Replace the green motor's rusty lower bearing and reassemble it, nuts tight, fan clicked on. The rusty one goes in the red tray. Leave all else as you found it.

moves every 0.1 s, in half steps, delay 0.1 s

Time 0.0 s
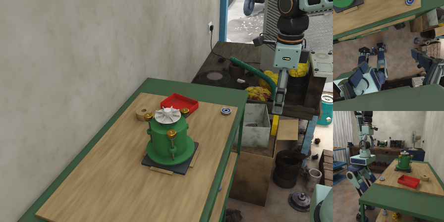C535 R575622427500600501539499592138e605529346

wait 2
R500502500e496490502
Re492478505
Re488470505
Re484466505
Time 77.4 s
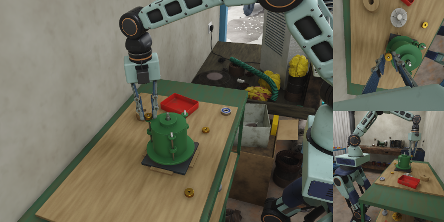C535 R476629432499600501591500542026e554533398

R502498500500380500500
R502498500500380500500
R502498500500380498500
R502498500500380498500
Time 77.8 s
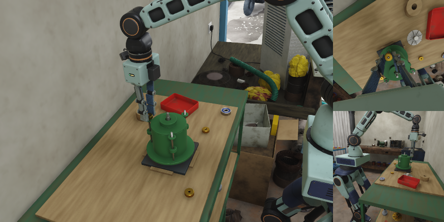C535 R476629432499600501524500597026e556531403

R502498502500380498500
R502498502500380500500
R502498502500380500500
R502498502502380500500
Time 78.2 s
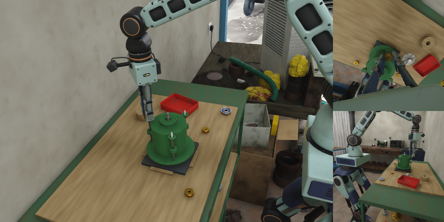C535 R476629432499600500448499585026e557531409

R502498502502378500500
R502498504502380500500
R502498504502380500500e505500516
R502498504502382500500
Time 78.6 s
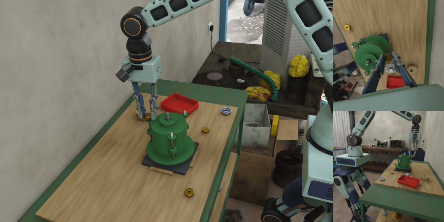C535 R476629432499600500401499512026e558531413

R502496504502380500500
R500496504500382498500
R500496504500380498500
R500496504502390500500
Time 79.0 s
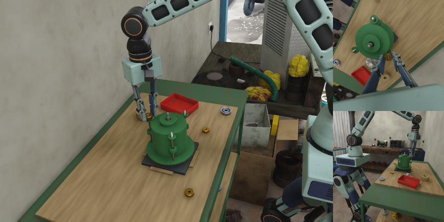C535 R476629432500600500437500422026e559531418

R500496504502432500500
hold
hold
hold
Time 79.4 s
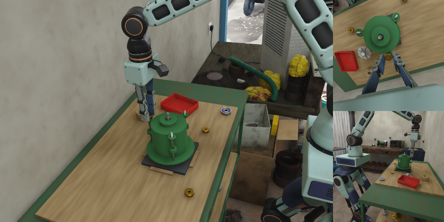C535 R476629432500600500454500411026e560531420

R500498502502550500510
R500498502502600500509
R500498500500618500500
R500500498500622502500
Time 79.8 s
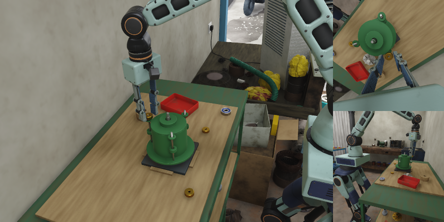C535 R476629432500600500408500462035e559531417

R500500498500620502500
R500500498500618500500e492498470
R500502500500620500500
R500502500500620500500
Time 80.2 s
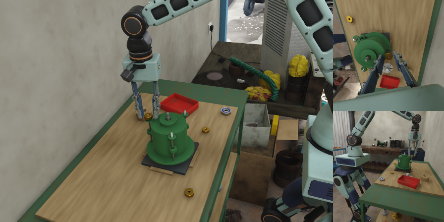C535 R476629432499600501413499548035e558530411

R500500500500622500500
R500500500500620500500
R500500500500618500500
R500500500500618500500
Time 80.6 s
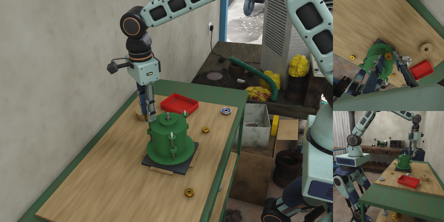C535 R476629432500600501484499599035e557531407

R500500500500618500500
R500500500500620500500e494504472
R500500500500618502500
R500500500500618502500
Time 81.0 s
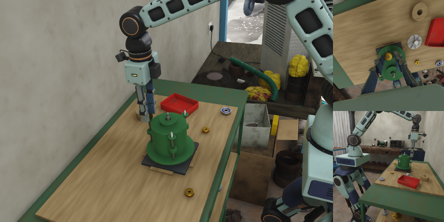C535 R476629432499600501559500581035e555531401

R500502502500618500500
R500502500500620500500
R500500498500620500500
R500500500500622500500e490512469
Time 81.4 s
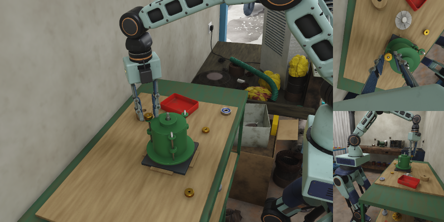C535 R476629432500600501600500506035e554533396

R500500502500622500500
R500502498500618500500
R500500500500618500500
R500500500500602500478
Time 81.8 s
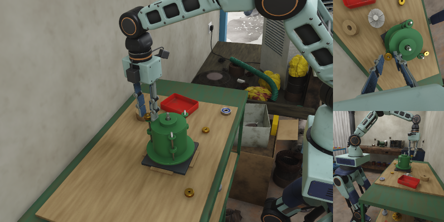C535 R476629432500600501566501425035e551536390

R498500500500520500500
R500500500500432500500
R500500500500388500500
R502500500500382500500e510488523
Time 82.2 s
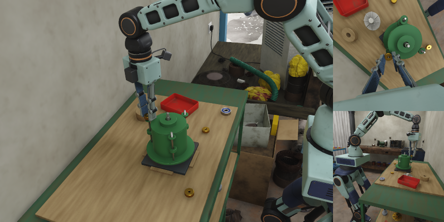C535 R476629432500600501590501456024e552535392

R502498500500380500500
R502498500500380500500
R502498500500382500500
R502498500500382500500
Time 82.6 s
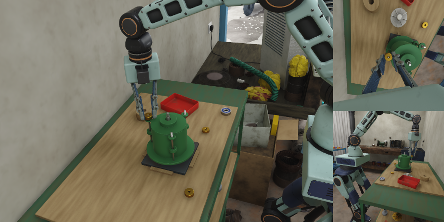C535 R476629432499600501595500532024e554532398

R502498500500380500500
R502498500500380498500
R502498500500382498500
R502498500500380498500
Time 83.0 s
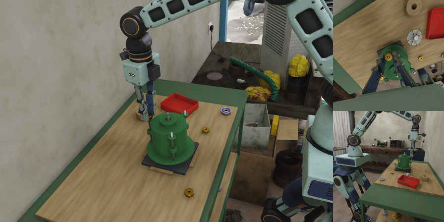C535 R476629432499600501534500594024e556531404

R502498500500382498500e505498518
R502498500500380498500
R502498500500382498500
R502498500500380500500
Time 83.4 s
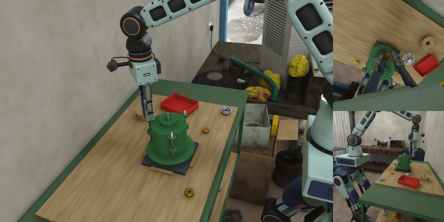C535 R476629432499600501447499585024e557531408

R502498500500380500500
R502498500502382500500
R502498500502380500500
R502498500500382498500
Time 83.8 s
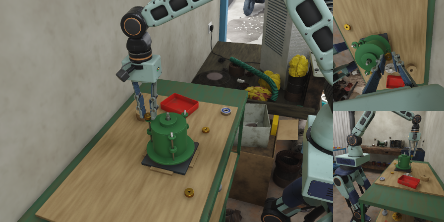C535 R476629432499600501401499512024e559530413

R502498500500380498500
R502498500500380498500
R502498500500380498500e503502516
R502498500502390498500
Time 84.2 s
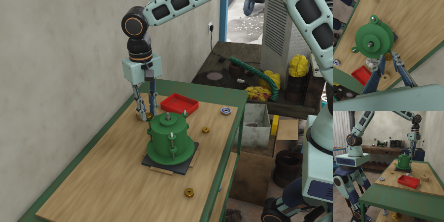C535 R476629432499600500437500422024e560531418

R502498500502430498500
R502498500500476498500
hold
hold
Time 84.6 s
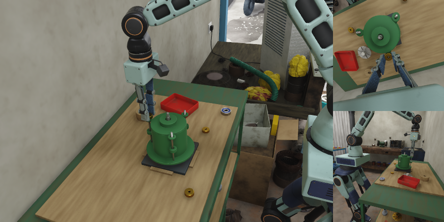C535 R476629432499600501454500411024e560531419

R500498500500550500511
R500498500500600500500
R500498500500620500500
R500500500500620500500
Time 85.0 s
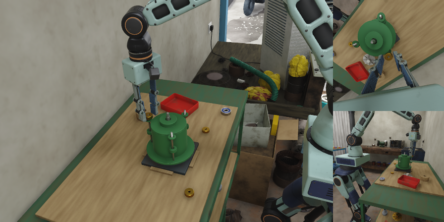C535 R476628432500600501408500461035e559530416

R500500500500620500500
R500500500500622500500
R500500500500620500500
R500500500500620500500
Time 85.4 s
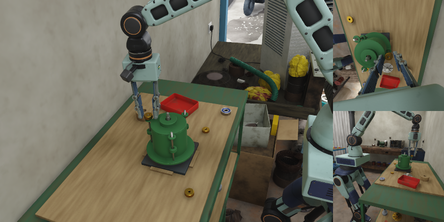C535 R476628432500600501412500548035e558530412

R500500500500620502500
R500502500500620500500e494502470
R500500500500618500500
R498500498500620500500
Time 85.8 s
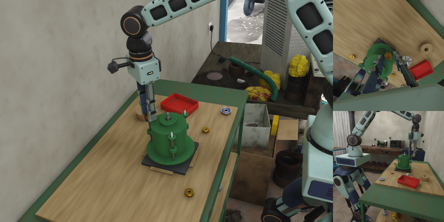C535 R476628432500600501484499599035e557531406

R500500500500620500500
R500500500500618500500
R500500500500620500500
R500500500500618500500
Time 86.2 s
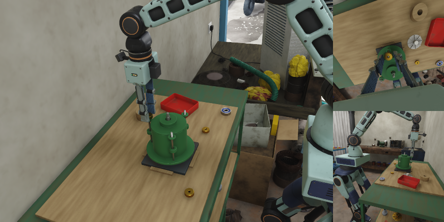C535 R476628432500600501559500581035e555532402

R500502500500618500500
R500502500500618500500
R500500500500620500500e490508469
R500500500500620500500
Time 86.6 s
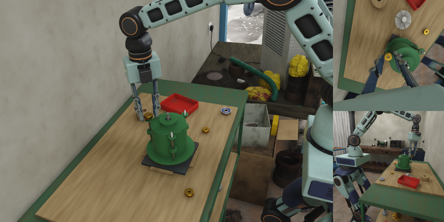C535 R476628432500600500600500505035e553533396

R500500500500618500500
R500500502500618500500
R500500500500618500500
R500502498500602500478
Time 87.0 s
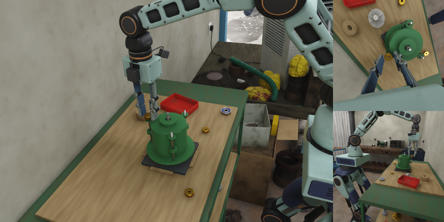C535 R476628432500600500566501424035e551535390

R500500498500518500500
R500500500500430500500
R500498500500388500500
R500498500500380500500e510492521
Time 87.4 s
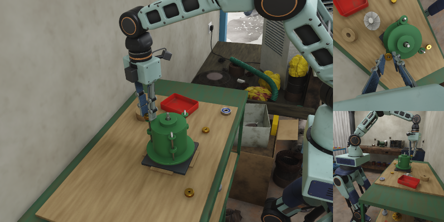C535 R476629432500600501589501455026e552534393

R500498500500382500500
R500498500500380500500
R502498500500380500500
R502498500500382500500
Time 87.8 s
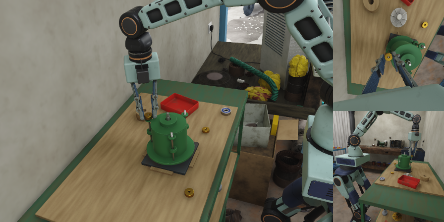C535 R476629432499600501591500542026e554533398

R502498500500382500500
R502498500500378500500
R502498500500382498500
R502498500500382498500
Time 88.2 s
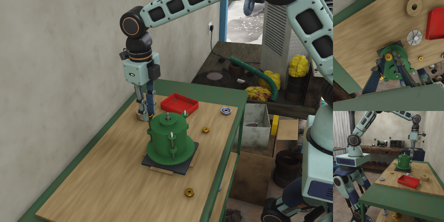C535 R476629432499600501523500597026e556531403

R502498500500380500500
R502498500500382500500
R502498500502382500500
R502498500502380500500
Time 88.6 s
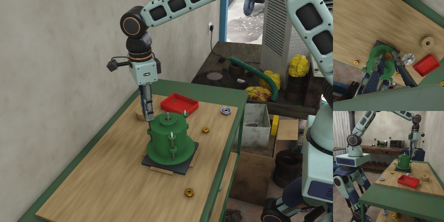C535 R476629432499600501447499585026e558530409

R502498500500382498500e503500516
R502498500500382498500
R502498500502380500500
R502498500500380500500
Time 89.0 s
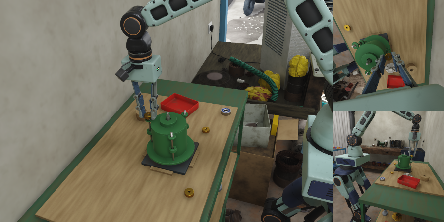C535 R476629432499600501401499511026e559530413

R500498500500382498500
R500496500500382498500
R500496500500380498500
R500496500502390498500
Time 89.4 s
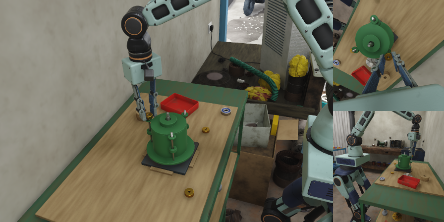C535 R476629432499600500429500429026e560531418

R500496500502432500500
R500498500500474500500
hold
hold
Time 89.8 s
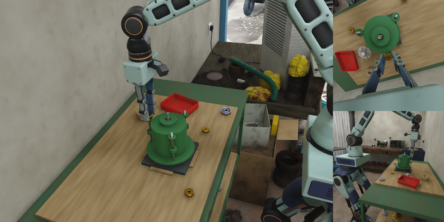C535 R476629432500600501454500411026e560531420

hold
hold
R500496500
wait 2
R500496500500550500510
R500496500500600500500
R500496500500620500500
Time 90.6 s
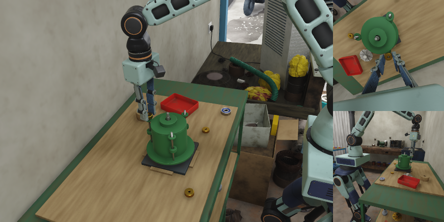C535 R476628432500600501425500433036e559531418

R500500500500620500500e496496470
R500502500500618502500
R502502498500616500500
R502502500500620500500
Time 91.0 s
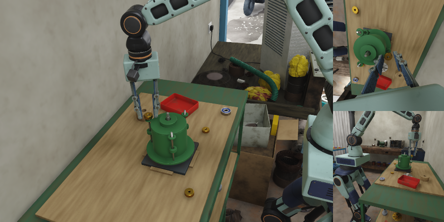C535 R476628432499600501401499516036e558530413

R500500500500622500500
R500500500500618500500
R500500500500620500500
R500502500500618500500
